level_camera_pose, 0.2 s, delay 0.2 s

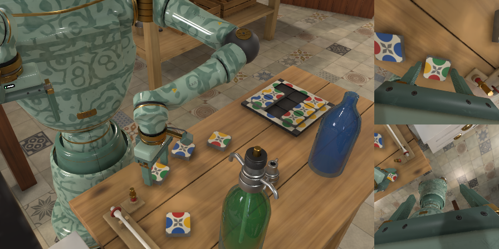R -337 458 537, 0 100 0, -89 0 -45, 110. L -85 684 606, 0 100 0, -44 0 -90, 72. Base. Camera 1465, 0 65 76, 100 1 0
R416615384500600500411500455110 L479671402500600500456500410072 B500500500

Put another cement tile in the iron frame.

L479671402500600500456500410045
